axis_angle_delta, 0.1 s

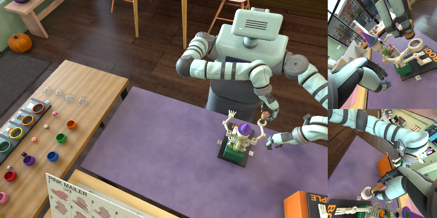R 435 156 272, 3 0 -100, 52 86 1, 22, tips 14 23 105, 19 57 106, 2 58 107. L 546 219 221, 1 -1 -100, -34 94 -1, 12, tips 13 -27 104, 18 -51 105, 3 -52 106. Base. Camera 1066 21 1098, -49 -28 -82, -40 91 -7

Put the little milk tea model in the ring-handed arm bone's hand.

right position: 0.0 0.2 -1.5; rotation: 0.48 0.16 0.87 0.8; gripper: 0.7; thumb: 0.0 1.3 -0.3; index: 0.0 -0.6 -0.1; middle: 0.1 -0.6 -0.2
left position: 0.0 0.0 0.0; gripper: 1.3; thumb: 0.0 0.0 0.0; index: 0.0 0.0 0.0; middle: 0.0 0.0 -0.1
base: 0.0 0.0 0.0
